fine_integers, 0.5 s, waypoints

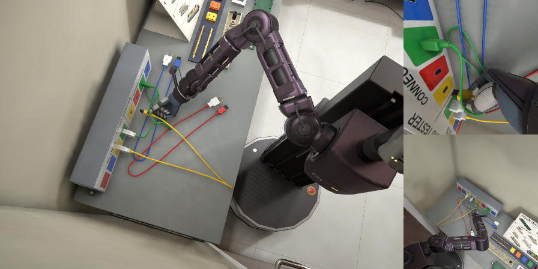R 244 -592 881, 92 -40 -2, 0 5 -100, 7, tips 12 26 104, 13 54 105, 5 37 53, -8 35 47, -18 35 43. Base. Camera 474 -285 1915, -26 -11 -96, -59 80 6
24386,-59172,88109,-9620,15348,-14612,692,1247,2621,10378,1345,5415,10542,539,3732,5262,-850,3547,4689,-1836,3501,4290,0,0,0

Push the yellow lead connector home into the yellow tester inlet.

25340,-59874,86920,-10709,14124,-14114,0,1628,5592,8982,1846,2292,8999,540,3735,5255,-885,3486,4732,-1801,3504,4282,2,-11,-2
